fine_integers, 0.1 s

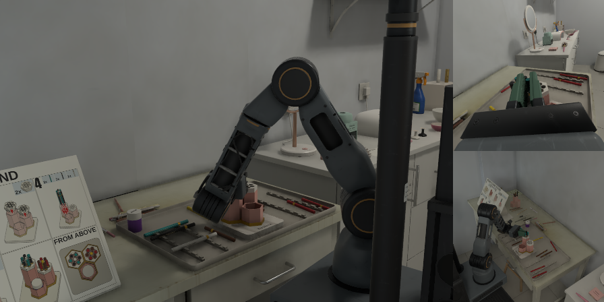R 427 9 160, 39 -91 12, -92 -39 0, 9. Base. Camera -386 956 537, 65 -72 -25, -75 -66 -2
42723,888,15986,13961,-9203,15656,883,0,0,0

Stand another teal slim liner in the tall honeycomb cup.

42737,892,16014,13968,-9203,15654,1983,-15,1,1
